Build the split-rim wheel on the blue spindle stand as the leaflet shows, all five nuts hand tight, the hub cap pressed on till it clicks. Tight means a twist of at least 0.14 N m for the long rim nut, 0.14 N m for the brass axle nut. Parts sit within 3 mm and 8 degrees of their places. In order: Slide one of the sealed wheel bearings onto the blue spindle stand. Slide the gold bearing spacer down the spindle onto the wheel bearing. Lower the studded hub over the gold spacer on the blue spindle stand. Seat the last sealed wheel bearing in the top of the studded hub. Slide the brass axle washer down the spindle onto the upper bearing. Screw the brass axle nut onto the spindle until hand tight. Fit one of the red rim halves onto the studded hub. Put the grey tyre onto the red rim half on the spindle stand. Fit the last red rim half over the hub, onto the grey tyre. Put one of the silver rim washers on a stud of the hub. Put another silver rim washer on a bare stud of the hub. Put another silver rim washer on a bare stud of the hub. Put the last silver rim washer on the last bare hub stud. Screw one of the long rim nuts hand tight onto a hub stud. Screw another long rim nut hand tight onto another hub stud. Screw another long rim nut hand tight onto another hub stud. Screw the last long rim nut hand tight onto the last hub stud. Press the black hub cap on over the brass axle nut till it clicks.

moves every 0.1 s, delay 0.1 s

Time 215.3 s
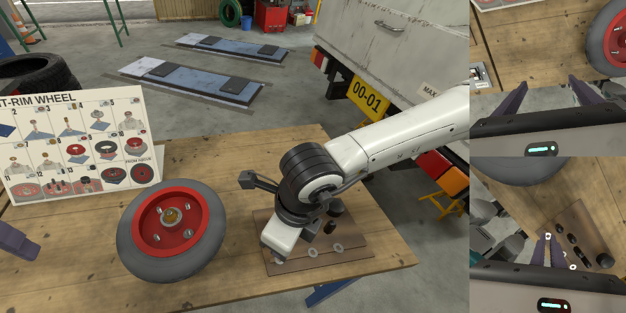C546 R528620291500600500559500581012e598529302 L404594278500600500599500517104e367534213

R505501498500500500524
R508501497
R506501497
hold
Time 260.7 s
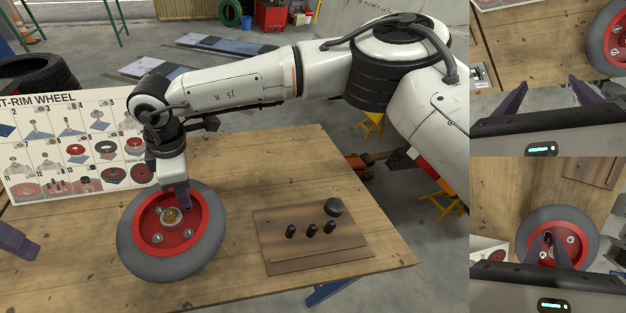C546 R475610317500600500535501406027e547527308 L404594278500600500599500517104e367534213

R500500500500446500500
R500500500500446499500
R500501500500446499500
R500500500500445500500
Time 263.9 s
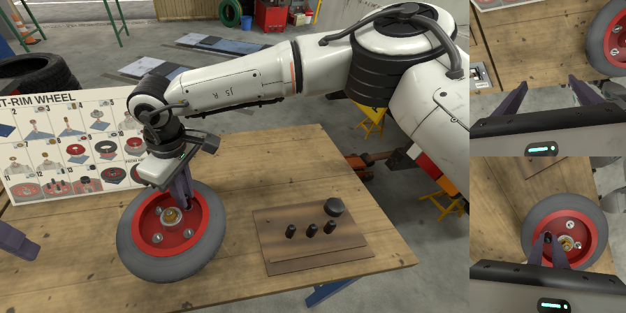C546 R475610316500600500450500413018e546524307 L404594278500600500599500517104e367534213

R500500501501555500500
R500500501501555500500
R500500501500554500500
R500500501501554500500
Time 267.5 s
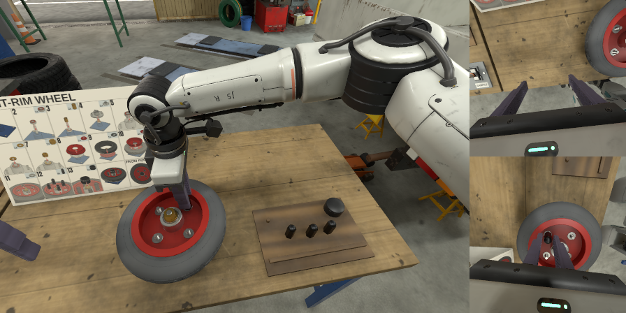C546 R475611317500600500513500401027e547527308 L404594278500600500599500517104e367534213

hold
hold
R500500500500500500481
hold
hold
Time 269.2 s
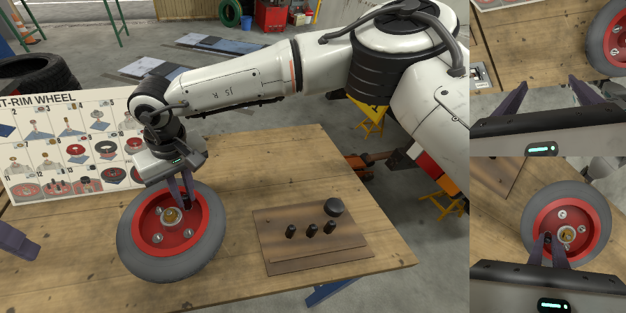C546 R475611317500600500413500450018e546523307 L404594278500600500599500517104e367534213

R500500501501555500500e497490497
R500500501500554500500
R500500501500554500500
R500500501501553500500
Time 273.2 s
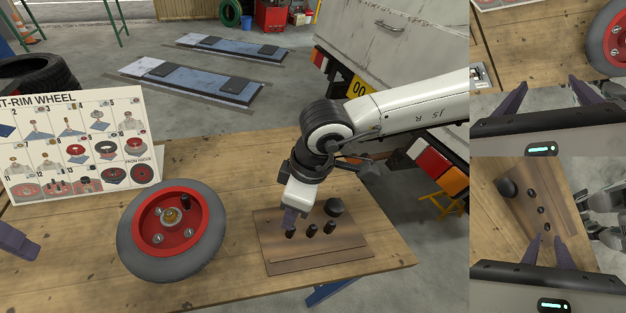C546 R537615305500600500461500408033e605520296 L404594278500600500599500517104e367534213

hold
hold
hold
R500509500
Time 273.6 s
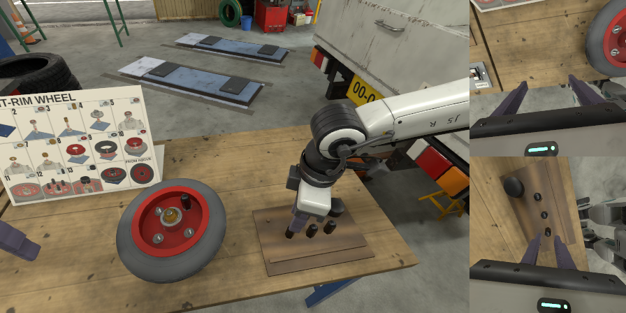C546 R539615305500600500470500405033e609520294 L404594278500600500599500517104e367534213

R500518500
R499521501
R499521501
R500517500500500500500
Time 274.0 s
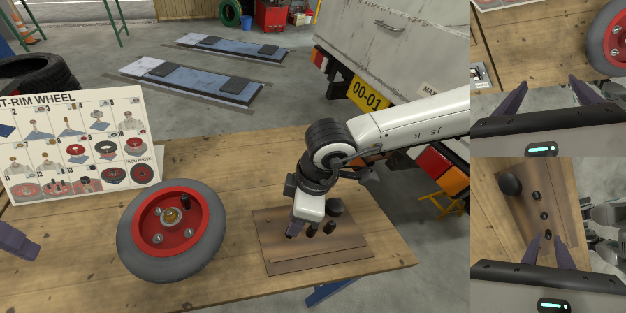C546 R539623305500600500470500405033e607523296 L404594278500600500599500517104e367534213

R500512499
R500506500
hold
hold
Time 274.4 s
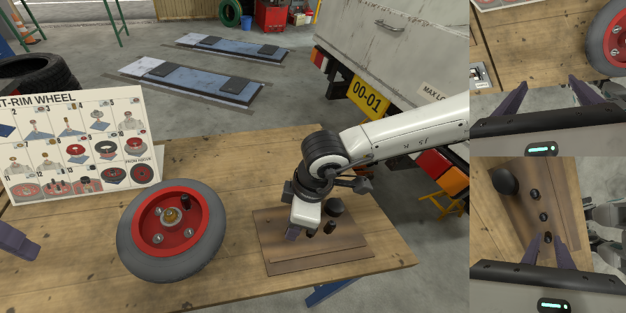C546 R539627305500600500470500405033e606526297 L404594278500600500599500517104e367534213

R500499500500500500475
hold
R500500500
hold
hold
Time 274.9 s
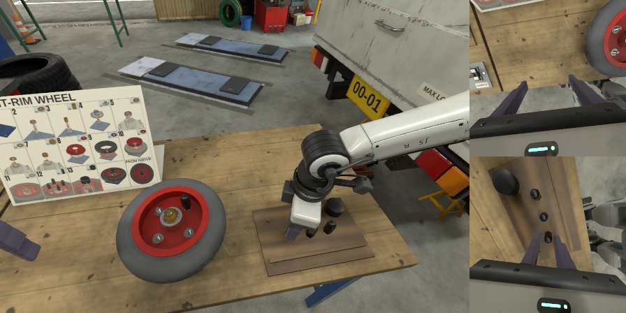C546 R539627305500600500470500405021e606526297 L404594278500600500599500517104e367534213

hold
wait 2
R500490500
R499478500500499500500
R497468499500496500500
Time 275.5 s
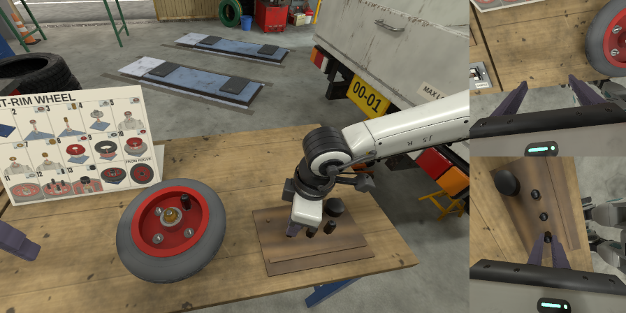C547 R539624305500600500470500405018e606525297 L404594278500600500599500517104e367534213

R493464499500491500500e500480495
R485469498499479500500e488482502
R477476498499468499500e480487509
R472483497500462499500e475491512
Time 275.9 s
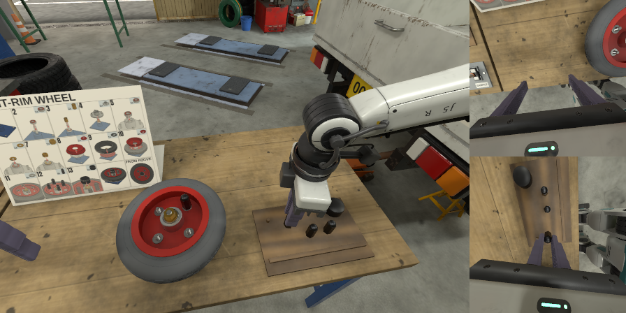C546 R534610305500600500494500400018e605518295 L404594278500600500599500517104e367534213

R469486497500461500500e473493512
R468488497500462501500e473495511
R469488496500462501500e473496510
R469489496500461500500e472498510
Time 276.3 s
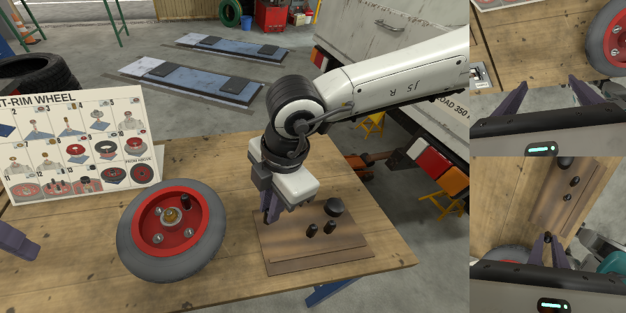C546 R521604303500600500551500414018e594514301 L404594278500600500599500517104e367534213

R468489496499461500500e471499509
R468488497499461500500e472498507
R468488497500461501500
R468490496500462501500
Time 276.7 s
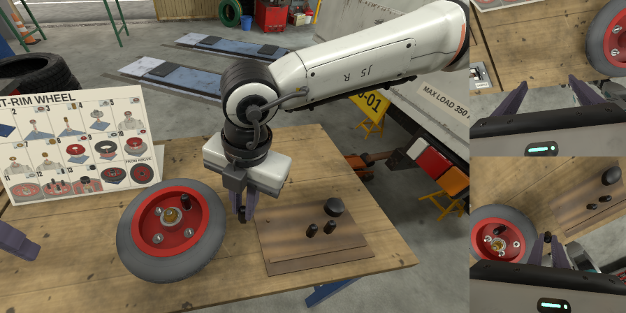C546 R507599302501600500591499458018e581513305 L404594278500600500599500517104e367534213

R467491496500462500500
R467493497500461500500
R467496497500461501500
R467498496500461501500e469504501
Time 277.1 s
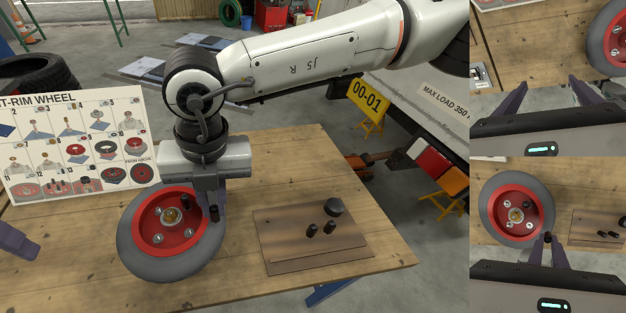C546 R492595300501600499599499516018e567515307 L404594278500600500599500517104e367534213

R466498496500461501500
R466499496500461500500
R466499496501462501500
R467499496501462501500
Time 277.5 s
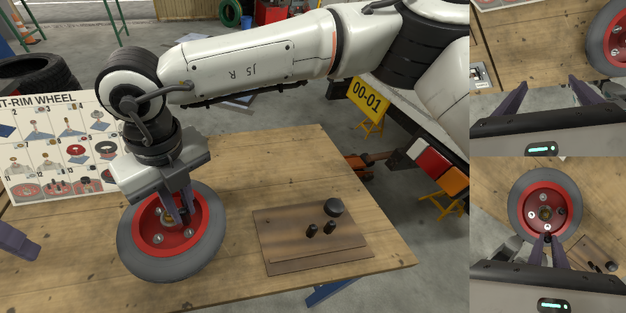C546 R477595299501600499572500569018e552518307 L404594278500600500599500517104e367534213

R467499497500461501500
R468499497500463500500
R472499497500469500500
R484499498501481501500
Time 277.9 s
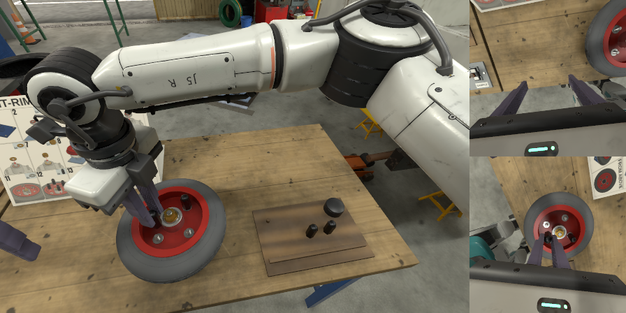C546 R463594297501600499524500597018e538522304 L404594278500600500599500517104e367534213

hold
hold
hold
R501510499
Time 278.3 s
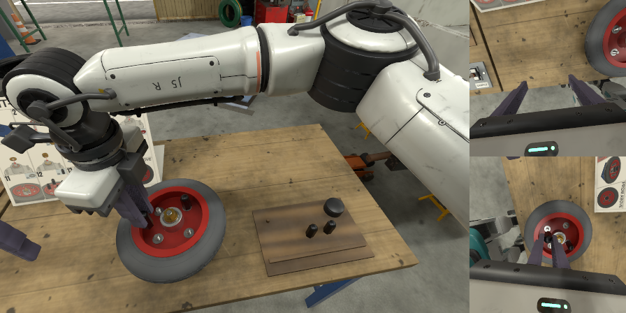C546 R460594297500600500513500599018e535523303 L404594278500600500599500517104e367534213

R502520499
R501522500
R500519500
R500515500
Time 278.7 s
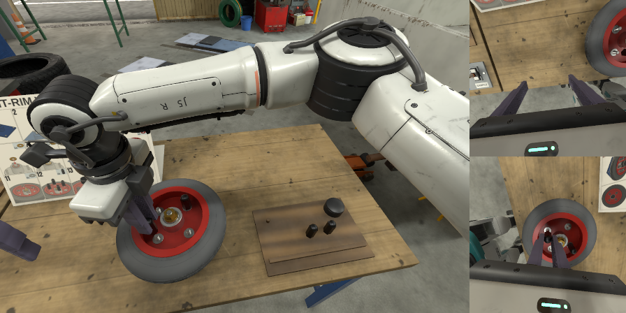C546 R461602297500600500513500599018e535526304 L404594278500600500599500517104e367534213

R500511500
R500508500
R500506500
R500505500
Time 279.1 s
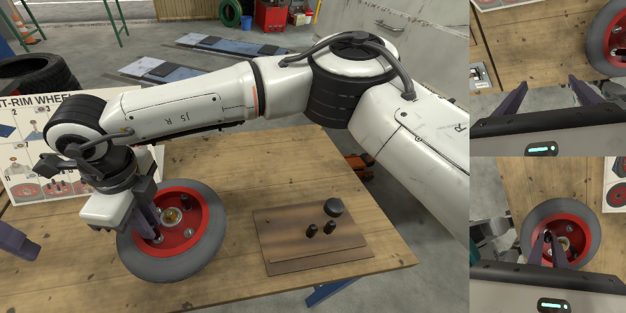C546 R461607297500600500513500599018e535529304 L404594278500600500599500517104e367534213

R500505500
R500505500
R500506500500504500500
R500504500500523500500e499497499
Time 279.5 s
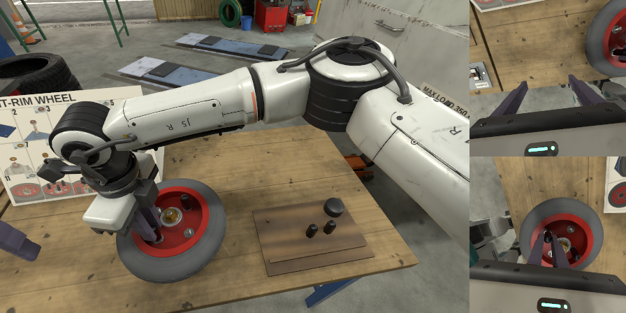C546 R461609297500600500514500599018e534530304 L404594278500600500599500517104e367534213

R500501501500543500500e499494499
R500501501500553500500
R500501501500555500500
R500501501500554500500
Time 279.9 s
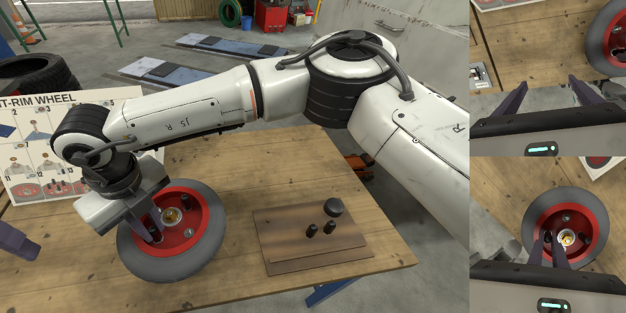C546 R461610296500600500571500570018e534529304 L404594278500600500599500517104e367534213

R500501501500554500500
R500501501500555500500e498492498
R501501501500555500500
R501501501500554500500
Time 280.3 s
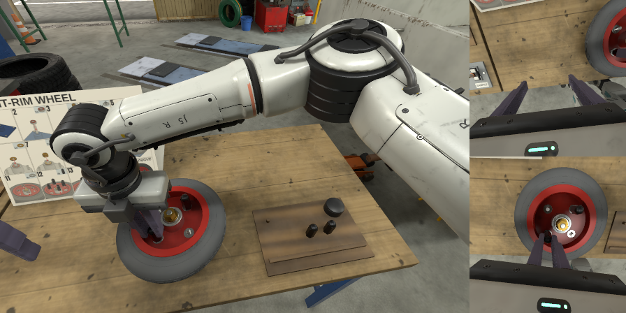C546 R461610296500600500600500494018e534526304 L404594278500600500599500517104e367534213

R501501501500554500500
R501501501500555500500
R501501501500555500500
R501501501500554499500
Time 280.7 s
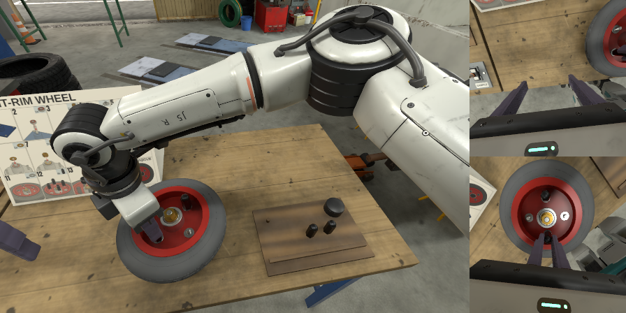C546 R461610296500600500563500422018e533524303 L404594278500600500599500517104e367534213

R501501501500554499500
R501501501500554500500e497489496
R501501501500555500500
R501501501500555500500
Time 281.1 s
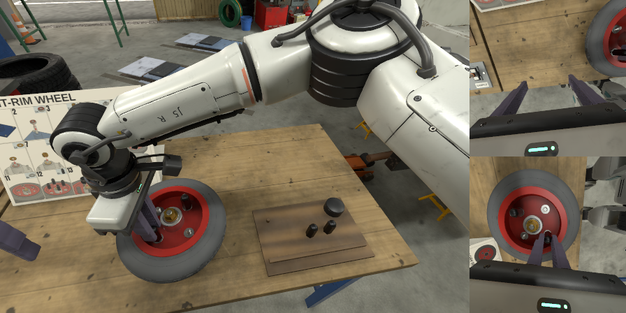C546 R460610297500600500485500401018e532520302 L404594278500600500599500517104e367534213

R501501501500554500500
R501501501500554499500
R500501501500554499500
R501501501501554500500
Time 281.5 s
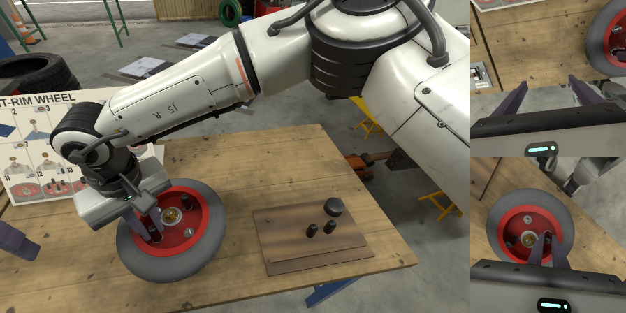C546 R460610297500600499417500445018e531516300 L404594278500600500599500517104e367534213

R501501501501555500500
R500501501500555500500
R500501501500554500500e496494496
R500501501500554500500
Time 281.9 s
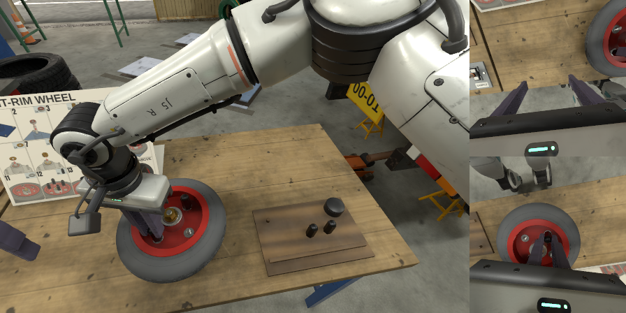C546 R461610297500600500403500525018e529511297 L404594278500600500599500517104e367534213

R500501501500553500500e498498498
R500501501500548500500e499501500
R500501501500539500500
R500501501500522500500
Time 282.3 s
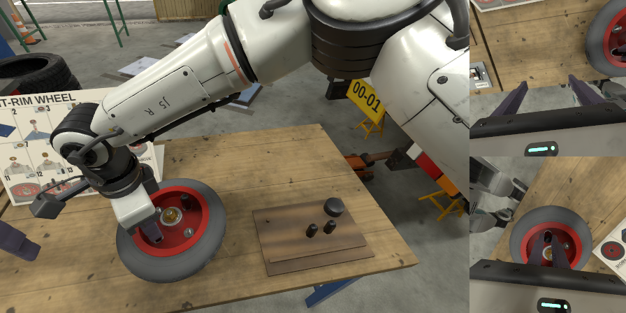C546 R461610297500600500447500585018e528510296 L404594278500600500599500517104e367534213

R500501501501507500500
hold
hold
R500500500500500500500
hold
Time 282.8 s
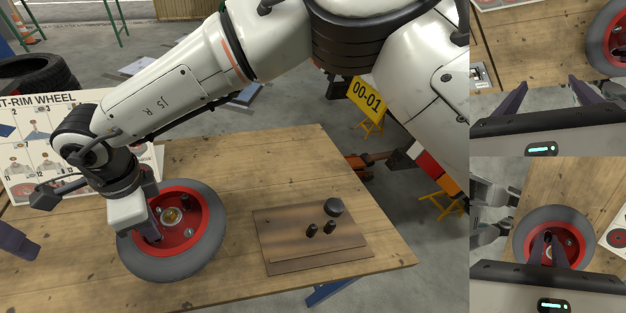C546 R461610297500600500459500591018e528509295 L404594278500600500599500517104e367534213

hold
hold
R500500500500500500510
R500500500500500500509
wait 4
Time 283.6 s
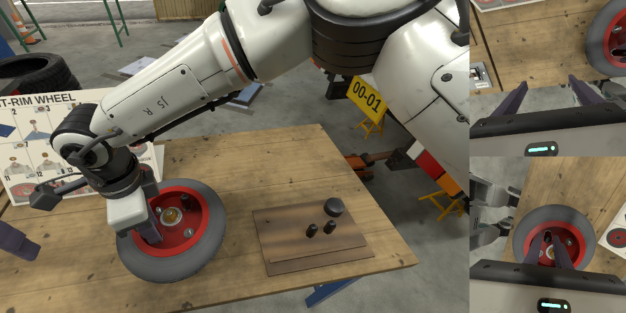C546 R461610297500600500459500591027e528509295 L404594278500600500599500517104e367534213

R500500500500498500500
R500501500500481500500
R500501501500459500500
R499501501500448500500
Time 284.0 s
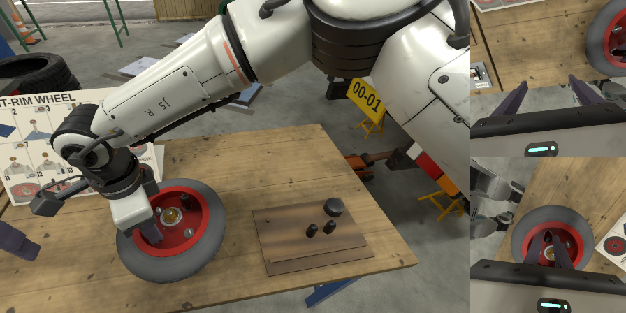C546 R461610297500600500440500580027e528510296 L404594278500600500599500517104e367534213

R500501500500446500500
R500500500500446500500
R500500500500446500500
R500500500500446500500
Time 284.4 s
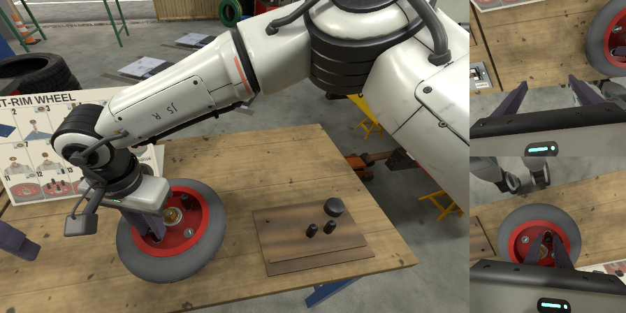C546 R461610297500600500401500510027e530515299 L404594278500600500599500517104e367534213

R500500500500445500500
R500500500500445500500
R500500500500446500500
R499500500500446500500
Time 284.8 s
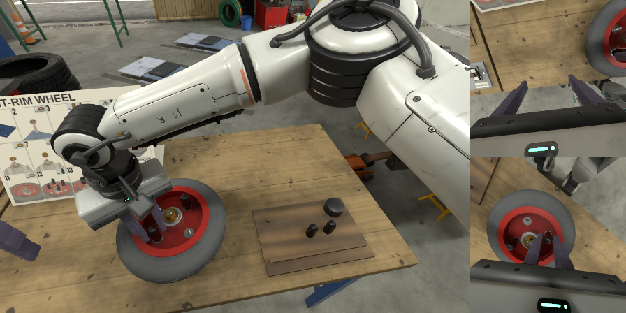C546 R461610297500600500426500433027e532520301 L404594278500600500599500517104e367534213

R500501500500446500500
R500500500500446500500
R501500500500446500500
R500500500499446500500
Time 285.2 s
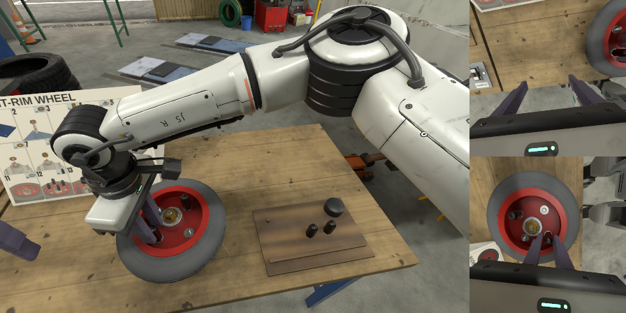C546 R461610297500600500499500400027e533524303 L404594278500600500599500517104e367534213

R500500500499445500500
R500500500500445500500e501503501
R500500499500446500500
R500500500500446500500
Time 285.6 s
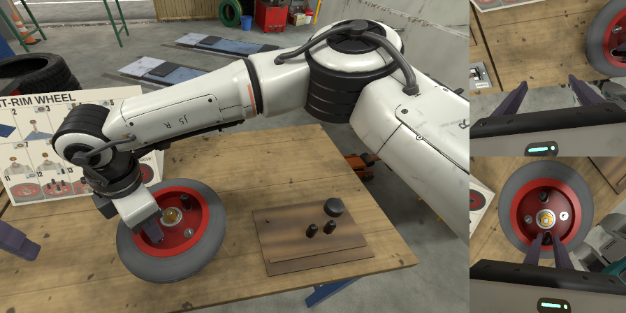C546 R461610297500600500574500433027e534527303 L404594278500600500599500517104e367534213

R500501500500446500500
R500500500500446500500
R500500500500446500500
R500500500500446500500
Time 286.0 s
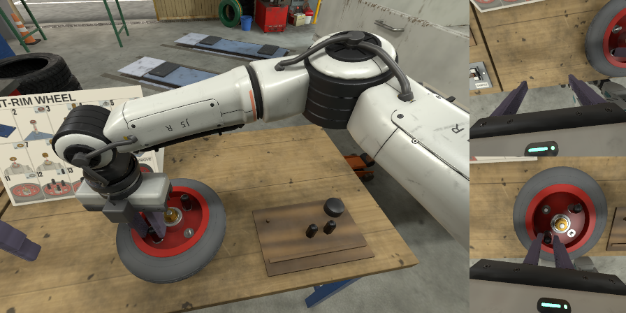C546 R461610297500600500600500509027e534529304 L404594278500600500599500517104e367534213

R500500500500446500500
R500500500500454500500
R500500500500465500500
R500500500500479499500
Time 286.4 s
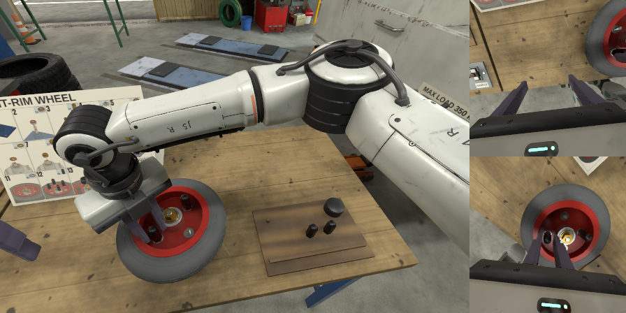C546 R461610297500600500567500574027e535531304 L404594278500600500599500517104e367534213

hold
R500500500500499500500
R500500500500500500481
hold
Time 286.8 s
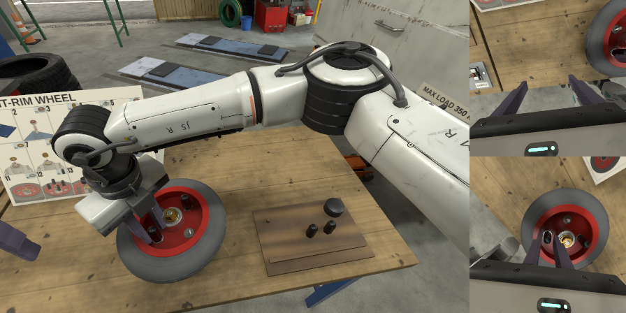C546 R461610297500600500557500582027e534532304 L404594278500600500599500517104e367534213

hold
hold
R500500501500502500500
R500500501500519500500
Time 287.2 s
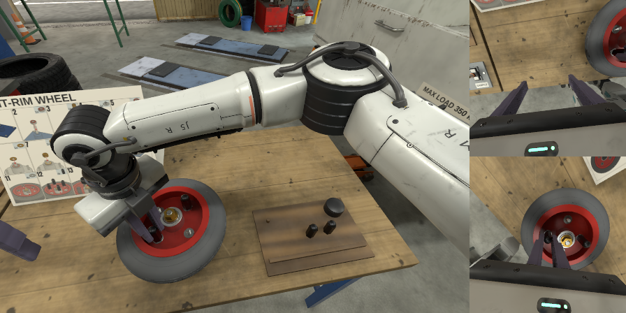C546 R461610297501600500558500582018e534532304 L404594278500600500599500517104e367534213

R500500501501541500500
R500500501501552500500e500493499
R500500501500554500500
R500500501501554500500
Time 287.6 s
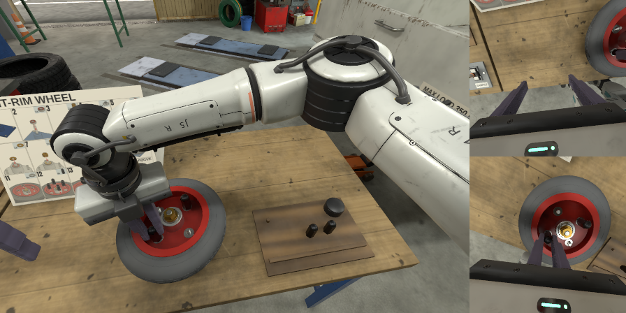C546 R461610297500600499594500533018e534530304 L404594278500600500599500517104e367534213

R500500501501554500500
R500500501501554500500
R500500501501555500500
R500500501501555500500
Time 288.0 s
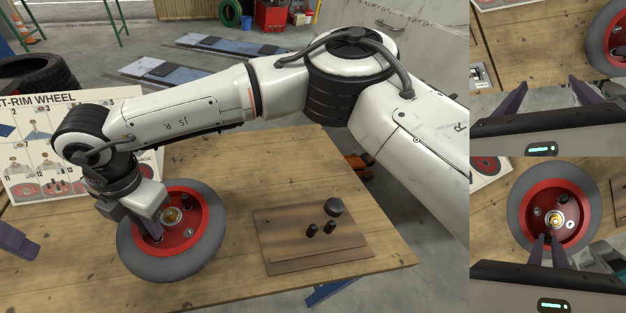C546 R460610297500600499588500453018e534528304 L404594278500600500599500517104e367534213

R500500501501554500500e498491498
R500500501501554499500
R500500501501554499500
R500500501501554500500
